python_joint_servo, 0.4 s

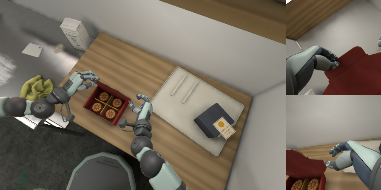R joints 133 65 52 131 32 34 17, 534 -182 948, 49 70 -52, 82 -57 1, 23, tips 12 21 104, 20 58 105, 5 57 105, -8 34 55. L joints 108 39 76 119 10 46 -56, 562 -14 999, 57 -50 -65, -67 18 -72, 0, tips 13 -35 104, 20 -48 106, 5 -46 105, -8 -34 52. Torso joints 590. Base. Camera 362 -272 1522, 33 11 -94, 25 -97 -2
right.servo_j([2.314, 1.130, 0.902, 2.284, 0.562, 0.596, 0.303])
right.gripper.move(0.023)
right.move_thumb(0.012, 0.021, 0.104)
right.move_index(0.020, 0.058, 0.105)
right.move_middle(0.005, 0.057, 0.105)
right.move_ring(-0.008, 0.034, 0.055)
left.servo_j([1.884, 0.681, 1.332, 2.073, 0.177, 0.796, -0.969])
left.gripper.move(0.000)
left.move_thumb(0.013, -0.035, 0.104)
left.move_index(0.020, -0.048, 0.106)
left.move_middle(0.005, -0.046, 0.105)
left.move_ring(-0.008, -0.034, 0.052)
torso.move(0.590)
base.move(0.000, 0.000, 0.000)

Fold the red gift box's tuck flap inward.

right.servo_j([2.310, 1.126, 0.902, 2.275, 0.558, 0.591, 0.301])
right.move_thumb(0.013, 0.021, 0.104)
left.servo_j([1.604, 0.669, 1.171, 2.111, -0.756, 0.802, -1.824])
left.move_thumb(0.013, -0.046, 0.100)
left.move_index(0.018, -0.038, 0.102)
left.move_middle(0.005, -0.040, 0.102)
left.move_ring(-0.008, -0.035, 0.049)
torso.move(0.589)
